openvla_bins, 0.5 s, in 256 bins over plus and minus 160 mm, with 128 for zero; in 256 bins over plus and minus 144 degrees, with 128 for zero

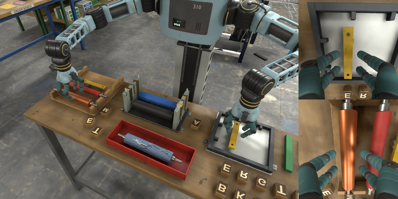R -350 -32 910, 1 74 68, 45 -61 66, 46, tips 19 -31 131, 19 31 131, -19 31 131, -19 -31 131. L 332 112 749, 1 74 67, 90 29 -34, 34, tips 19 25 131, 19 -25 131, -19 -25 131, -19 25 131. Base. Camera 1469, -1 -74 -67

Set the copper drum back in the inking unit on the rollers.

128 136 134 128 128 128 107 128 128 128 128 128 128 128 128 128 128 128 128 128 128 128 128 128 128 77 128 128 128 128 128 128 128 128 128 128 128 128 128 128 128
